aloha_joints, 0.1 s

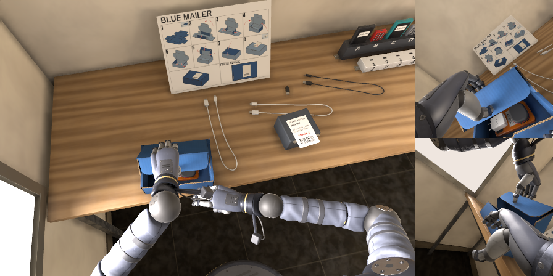R joints 22 39 -60 114 26 -18 12, 433 19 812, 31 48 -82, 45 69 57, 70, tips 15 4 124, 21 89 125, 4 89 125, -12 89 122, -27 91 109. L joints 43 31 -49 120 14 -74 46, 566 68 967, 39 -11 -91, -88 25 -41, 42, tips 15 -18 124, 21 -75 126, 4 -75 126, -13 -76 122, -27 -78 110. Torso joints 674. Base. Camera 216 93 1777, 42 -16 -89, -37 -93 -1
[0.745, 0.540, -0.853, 2.103, 0.240, -1.298, 0.800, 0.44, 0.015, -0.018, 0.124, 0.021, -0.075, 0.126, 0.004, -0.075, 0.126, -0.013, -0.076, 0.122, -0.027, -0.078, 0.110, 0.377, 0.680, -1.054, 1.991, 0.452, -0.319, 0.215, 0.73, 0.015, 0.004, 0.124, 0.021, 0.089, 0.125, 0.004, 0.089, 0.125, -0.012, 0.089, 0.122, -0.027, 0.091, 0.109, 0.674, 0.000, 0.000, 0.000]

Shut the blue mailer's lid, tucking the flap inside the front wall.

[0.669, 0.570, -0.860, 2.133, 0.132, -1.214, 0.835, 0.41, 0.015, -0.019, 0.124, 0.021, -0.074, 0.125, 0.004, -0.074, 0.126, -0.013, -0.076, 0.122, -0.028, -0.078, 0.109, 0.377, 0.679, -1.054, 1.992, 0.451, -0.321, 0.215, 0.54, 0.015, 0.016, 0.124, 0.021, 0.077, 0.125, 0.004, 0.077, 0.125, -0.012, 0.078, 0.122, -0.028, 0.081, 0.110, 0.673, 0.000, 0.000, 0.000]
